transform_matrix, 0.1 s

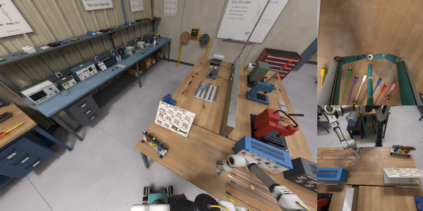R 271 -559 38, 0 0 -100, 76 -65 0, 31, tips 0 -22 199, 19 11 199, -19 11 199. Base. Camera 53 -15 1136, 69 -1 -73, -2 -100 -1
matrix: 0.651 0.759 0.002 0.271 0.759 -0.651 -0.001 -0.559 0.000 0.002 -1.000 0.038; gripper: 0.031; thumb: 0.000 -0.022 0.199; index: 0.019 0.011 0.199; middle: -0.019 0.011 0.199
base: 0.000 0.000 0.000

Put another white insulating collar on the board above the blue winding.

matrix: 0.651 0.759 0.002 0.270 0.759 -0.651 -0.001 -0.559 0.000 0.002 -1.000 0.021; thumb: 0.000 -0.021 0.199
